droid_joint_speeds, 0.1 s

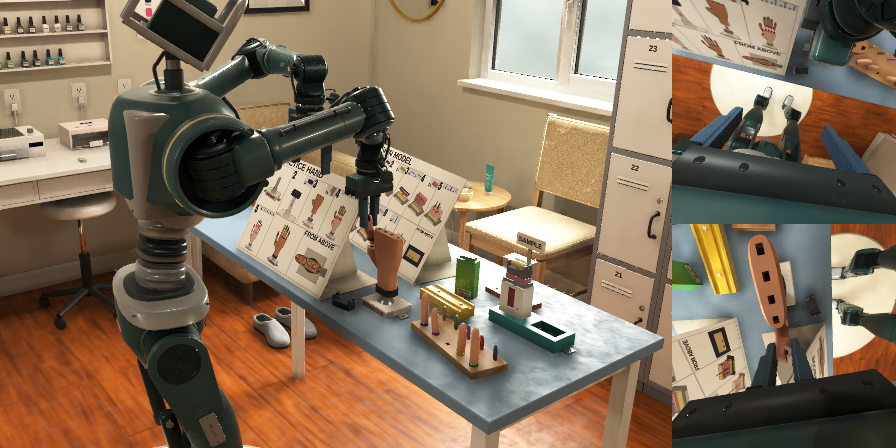R joints 104 -4 -120 71 116 -67 141, 482 56 198, 0 0 -100, -97 -24 0, 19. L joints 111 30 -89 118 -69 91 -79, 336 65 356, 0 0 -100, 21 -98 0, 110. Torso joints 495. Base. Camera -262 -1443 806, 38 86 -35, 92 -40 1

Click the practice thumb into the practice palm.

[-0.03, 0.00, -0.01, 0.01, -0.03, 0.03, 0.02, 1.00, 0.00, 0.00, 0.00, 0.00, 0.00, 0.00, 0.00, 0.00, 0.000, 0.000, 0.000, 0.00]
